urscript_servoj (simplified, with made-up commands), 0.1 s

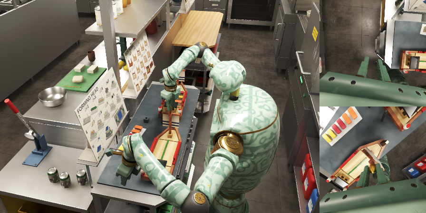R joints 126 44 -109 122 141 -99 132, 376 -176 1146, 0 -1 -100, -49 -87 1, 20. L joints 113 80 -89 113 132 -113 61, 424 398 1177, 25 -5 -97, -18 -98 0, 24. Torso joints 387. Base. Camera 69 1137 2081, 22 -79 -57, -97 -26 -2
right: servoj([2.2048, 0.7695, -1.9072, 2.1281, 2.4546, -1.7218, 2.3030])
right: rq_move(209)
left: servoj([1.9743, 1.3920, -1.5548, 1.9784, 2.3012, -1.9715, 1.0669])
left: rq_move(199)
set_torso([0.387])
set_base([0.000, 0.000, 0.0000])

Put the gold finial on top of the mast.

right: servoj([2.1946, 0.7746, -1.9109, 2.1333, 2.4386, -1.7154, 2.3024])
right: rq_move(255)
set_base([0.000, 0.000, 0.0001])
